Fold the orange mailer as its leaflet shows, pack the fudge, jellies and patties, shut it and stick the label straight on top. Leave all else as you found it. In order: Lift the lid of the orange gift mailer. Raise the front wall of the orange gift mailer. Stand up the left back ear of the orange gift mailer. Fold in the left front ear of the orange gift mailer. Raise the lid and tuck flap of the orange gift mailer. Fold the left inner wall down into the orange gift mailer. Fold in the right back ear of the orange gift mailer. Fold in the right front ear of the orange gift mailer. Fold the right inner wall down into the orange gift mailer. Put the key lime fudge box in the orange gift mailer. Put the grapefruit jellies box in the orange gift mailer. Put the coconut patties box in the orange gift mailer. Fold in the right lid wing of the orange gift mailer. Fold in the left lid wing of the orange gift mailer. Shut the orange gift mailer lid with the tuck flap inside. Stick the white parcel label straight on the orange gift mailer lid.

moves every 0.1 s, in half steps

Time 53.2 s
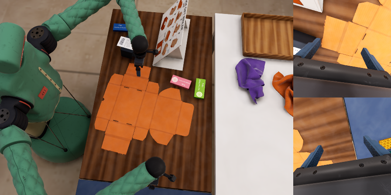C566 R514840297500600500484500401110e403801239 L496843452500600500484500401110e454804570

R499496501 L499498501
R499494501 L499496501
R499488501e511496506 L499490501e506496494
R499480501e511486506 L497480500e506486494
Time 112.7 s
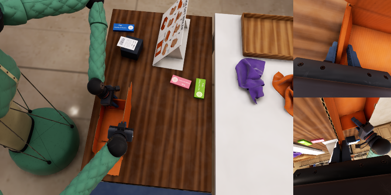C566 R477817356505570571401495512003e387773226 L464863402544590495488500401026e429784527

L500498503
L500498503497500500474
L499498504487506501500
L499498507477512503500
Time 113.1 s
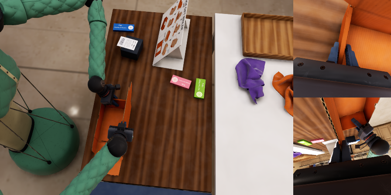C566 R477817356505570571401495512003e387773226 L464863402543590488486493401017e427784529

L499498504482512501500
hold
hold
L499500493497502500500
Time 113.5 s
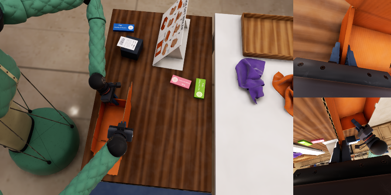C566 R477817356505570571401494513002e387773226 L464863403542589484484490402013e424783533

L499502493507498499500
L500502494517492497500
L500502494517492497500
L499502493
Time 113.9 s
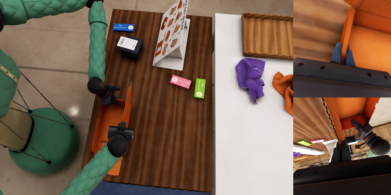C566 R477817356504570571401495511002e387773226 L464863403543590496488501401009e428784527

hold
hold
L500514497499500499507
L499524496
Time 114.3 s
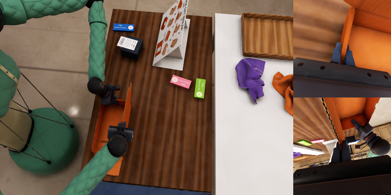C566 R477817356505570571401495512002e387773226 L464863403544590495488501401008e428784527

L499532496
L499538496e501516487
L499546496
L499550496
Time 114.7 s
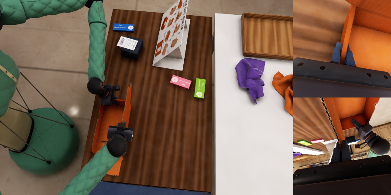C566 R477817356505570571401495512003e387773226 L464865403544590496489501401009e428784527

L500552494499500501507
L500536497499502501500
L500528497
hold
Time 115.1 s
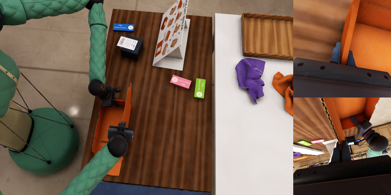C566 R477817356505570571401495511003e387773226 L464868403543590496489501401010e428786526

hold
hold
R496510507499498504540 L500518497497500497490
R496504501 L500514497
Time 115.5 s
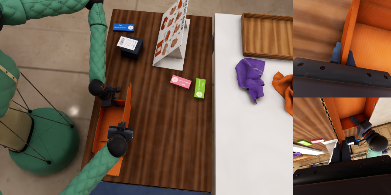C566 R477818356504570571401495511011e387773226 L464868403542591496489501401009e428786526

R499476476 L501512499
R506436443500498500516
R507418422500498497500
R506430418499496493486 L499512499
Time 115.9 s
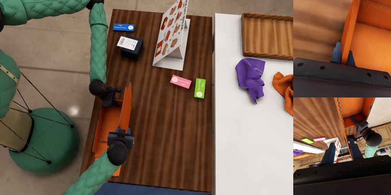C566 R479806344504571571401495510027e383769222 L464868403542591495488500401009e428785526

R509470421497490483500e469484477
R510510425497482475488e469504483
R511532426496478470500e470514487
R511538432496478470494e473518490
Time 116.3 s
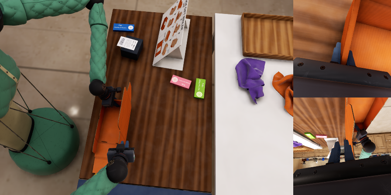C566 R481808327508571570401514497003e374767216 L464868403542591495488500401009e428785526

R511552438497478469500e477524494
R509566446496478470495
R507586462494478475500
R507598479496482479500
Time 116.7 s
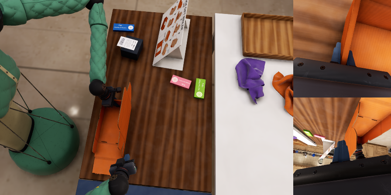C566 R483824317511571570408533481000e369773215 L464868403542591495488500401009e428785526

R507604490497484483500
R506608494497484483500
R504606501496484482500e511548523
R501604510496486482500e514548525
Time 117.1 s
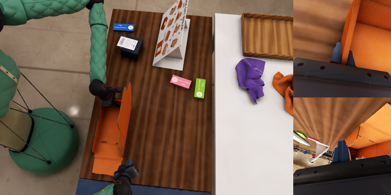C566 R485847316512570570416545469000e369783218 L464868403542591495488500401009e428785526

R499602524496486479500e515554530
R497592531496488479500e514556531
R497558525e510536521
R499518510499498496500
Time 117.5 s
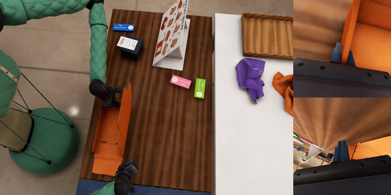C566 R485864320515570570424553463000e370792222 L464868402542591495488500401009e428785526

R500496503499500499500
hold
hold
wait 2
R497496503
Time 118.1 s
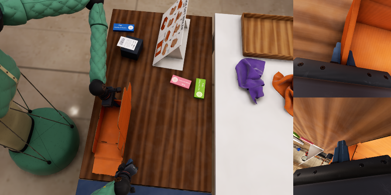C566 R485864321515570569424553463000e370791222 L464868402542591495488500401009e428785526

hold
R499496504
R500496503
hold
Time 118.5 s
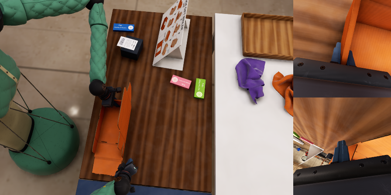C566 R485863321515570569424553463000e370791222 L464868402542591495488500401009e428785526

hold
R487504541
R473510572
R443508559497498497500
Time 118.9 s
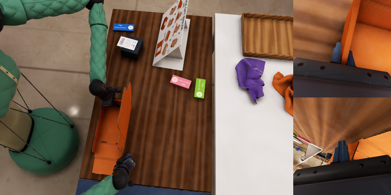C566 R481865330515571569424553462000e371793224 L464868402542591495488500401009e428785526

R421500522496496493500
R422494513490492484500
R438496522482486479500
R458498531479482476500
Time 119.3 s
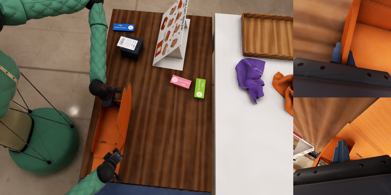C566 R467865334519575563434558452000e364790219 L464868402541591495487500401009e428785526

R469498534477480474500
R476498538476480476500e521496507
R482496538476482476500e527498513
R489498542476482476500
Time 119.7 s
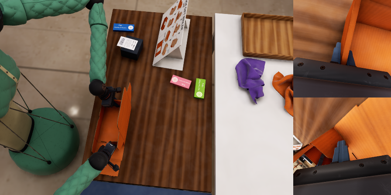C566 R462865341526581553453559434000e367789220 L464868402542591495487500401009e428785526

R494498545476480476500
R501498547475480477500
R510496544473482479500
R515496544473482479500
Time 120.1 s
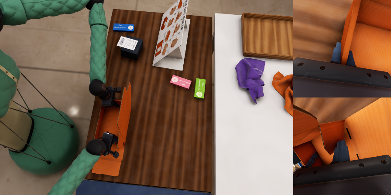C566 R463865350533585542473551418000e374791225 L464868402542591495488500401009e428785526

R523498540475482480500
R540498537479484484500
R549498535483488489500
R535498524
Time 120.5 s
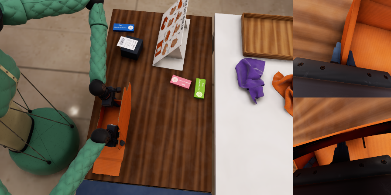C566 R472865358538586533487541410000e385793233 L464868403542591495488500401009e428785526

hold
R500496500
hold
hold
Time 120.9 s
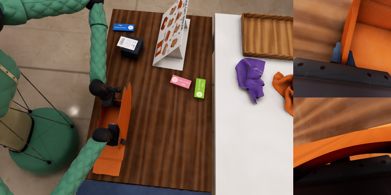C566 R472865358538586533487541410000e386794234 L464868403542591495488500401009e428785526

R493496499
R458490483
R424482463
R411484445
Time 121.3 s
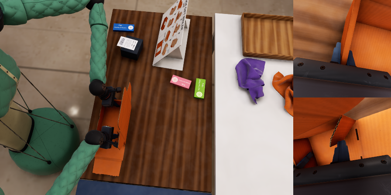C566 R462862352539586533487541409000e380792229 L464868403542591495488500401009e428785526

R412492432
R425500422501500510500e429458443
R434504414504502518500e436446448
R438504409504504524500
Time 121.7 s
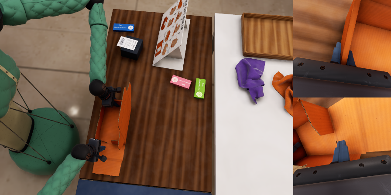C566 R446863335532588534483541410000e364783216 L464868403541591495488500401009e428785526

R435506415504504527500
R422506445503502523500
R411506481501500513500
R431506527500500506500
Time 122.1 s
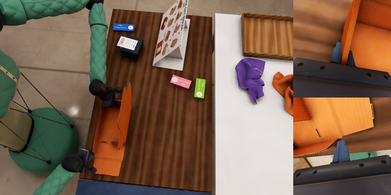C566 R430864325521591535476540411000e350776208 L464868402542591495488500401009e428785526

R469504556
R515502555
R552498535
R575492521e564510527
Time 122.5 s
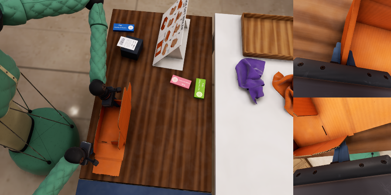C566 R435865335520591535476540411000e357781212 L464868403541591495488500401009e428786526

R582490523
R575490541
R559494562
R532494581
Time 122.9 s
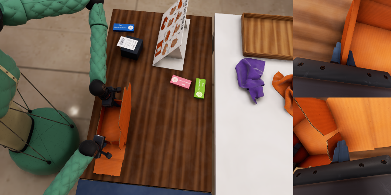C566 R450864344520591535476540411000e371785220 L464868403542591496489500401009e428786526

R507496589
R474500585
R452502571
R460500542
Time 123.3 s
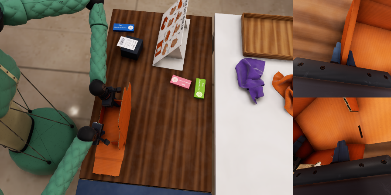C566 R444864360520591535476540411000e380792229 L464868402541591495487500401009e428786526

hold
hold
hold
hold
R501496499
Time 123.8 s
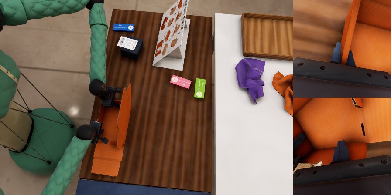C566 R444864361520591536476540411000e380793229 L464868402541591494487500401009e428785526

R517484480
R534470460e501466484
R537460449
R530454448
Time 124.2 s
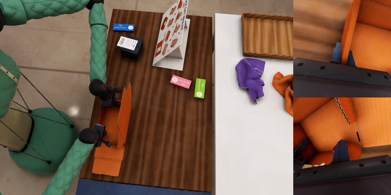C566 R449859354520591535476540411000e379787226 L464868402541591495488500401009e428786526

R520448446
R513448445501502501500
R506460441508510509500
R502476436516516516500
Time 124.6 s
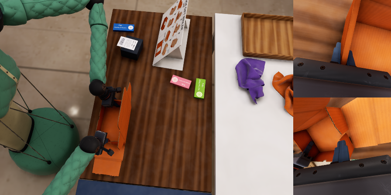C566 R453850342519591537472541413000e372779219 L464868402541591495488500401009e428786526

R497482432520520520500
R497482432520522520500
R499484431520524520500
R500488429520522520500e455480477 L499510501
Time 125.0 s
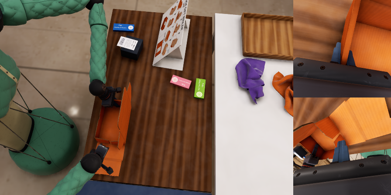C566 R453846327513587548453547426000e360774211 L464868402541591495488500401009e428786526

R497496426521520521500e456480479 L499504501
R496502422523520520500 L499498501
R495512421524520518500 L500496503490498496500
R493520417523520517500 L499496504480498497500
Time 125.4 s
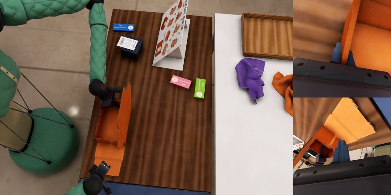C566 R453847310508580560435550442000e348770206 L464868402542590494489498401009e427786527

R492530412523518517500 L497498506477500500500
R490532417523516514500 L499498507479500501500
R493522448516510510500 L501498504484500501500
R497506483506504503500
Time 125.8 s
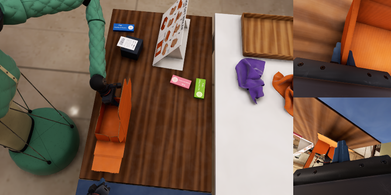C566 R451853294508571570424550458000e340771204 L464868403542589481489484402009e422786534

L499498501
hold
L496498501499500499500
hold
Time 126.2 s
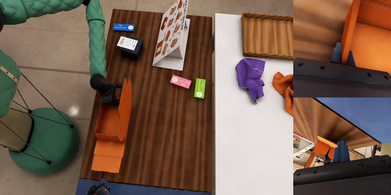C566 R451854294508570571424550458000e339771204 L464868403542589481489484402009e422786534

R497498503
L499498501
hold
hold
R500524525
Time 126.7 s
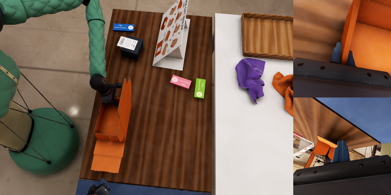C566 R451854294508571570424550458000e339771204 L464868403542589481489484402009e422786534

R504550550 L499498501501500499500
R506560562e549544524 L500500500507500499500
R508548565500500500510 L499500499517500497500
R506506565499500499507 L500500497521500496500
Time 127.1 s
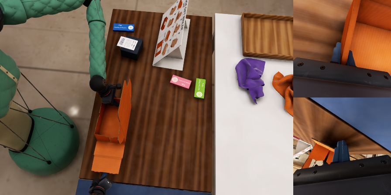C566 R453865305508570571424550458004e347778208 L464868403542590487489491401009e424786531

R500462562499500499519 L500500497518500496500
R494436562497496492500 L499504496508500494500
R493432555496492482529 L497510497
R494444548490490476500
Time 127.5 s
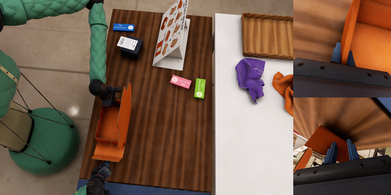C566 R452855317511571569429554455033e349776208 L464868403542591495488501401009e428786527

R497462537483488475508 L497510500
R499472530477486474500
R500476525476484473504
R501480524476482476500
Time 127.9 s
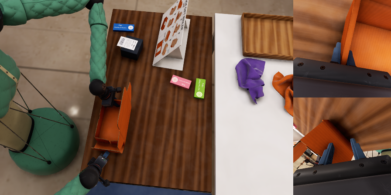C566 R452849323519578560445559441045e351774208 L464868403541591495487500401009e428786527

R503482523475482477505e535492510
R503484525475482477500e538496513
R501486533473482479506 L499510499
R503490537472480480500
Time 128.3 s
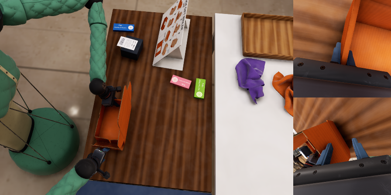C566 R454845325527584548462554425052e355771209 L464868403541591493487498401009e427785528

R504492541470478482506
R504496547470478484500
R503500551469478486508
R508500542468480484500
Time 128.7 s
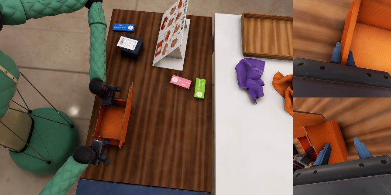C566 R455843332532589534480541411062e365773213 L464868403541591495487500401009e428785527

R507488521470482484500
R501490510480490491500
hold
hold
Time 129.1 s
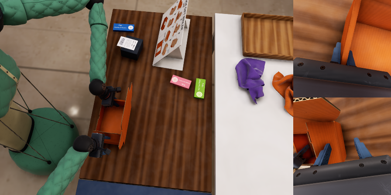C566 R456842335536590523490529405062e371774216 L464868403541591495487500401009e428786526

R497496500
hold
hold
hold
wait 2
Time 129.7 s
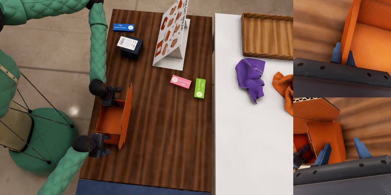C566 R456842335536590523490529405062e371774216 L464868403541591495487501401009e428786527

R501492521
R504490544
R506500554
R504514550
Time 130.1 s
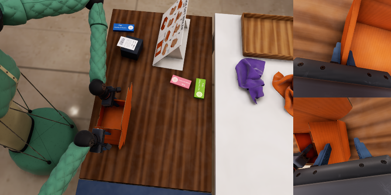C566 R457841342536590523490529405062e376776220 L464868403541591495487500401009e428786527

R503524545
R501530541
R501538538
R503542531
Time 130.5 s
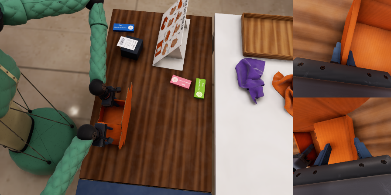C566 R458848350536590523490529405062e382782226 L464868403541591495487501401009e428786526

R500528520e517516517
hold
hold
hold
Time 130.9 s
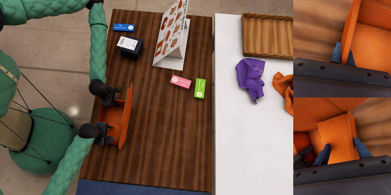C566 R458851352536591523490528405063e384783227 L464868403542591495488500401009e428786526

R499502504
hold
R499504504500500500497
R499518504489500497497
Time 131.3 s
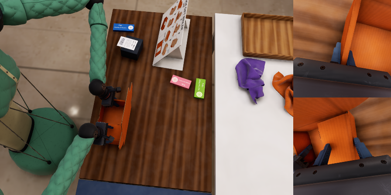C566 R458851352536591522490527404063e384784228 L464868403542591495488500401009e428786526

R499534504477502494500
R499540501470502493492
R497538497469500494473
R496538493476502493500
